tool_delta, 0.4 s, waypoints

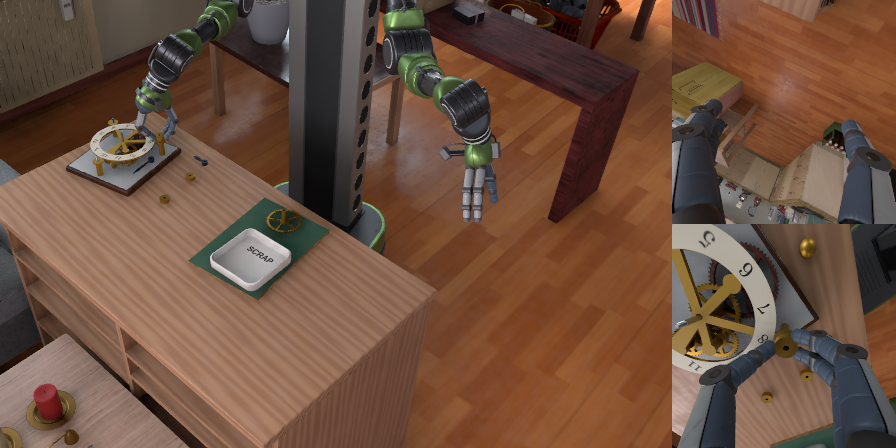R -419 1188 1655, 1 100 2, 87 -2 49, 15, tips 0 -16 144, 12 16 146, -12 16 146. L 355 1016 1205, 15 88 -45, 48 33 81, 126, tips 0 75 145, 12 -74 147, -12 -74 147. Base. Camera 2073, 3 67 74, 100 -4 0

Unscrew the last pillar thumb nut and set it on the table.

R500500499502499450485t500514494i500489496m500489496 L500500500500500500500 B500500500
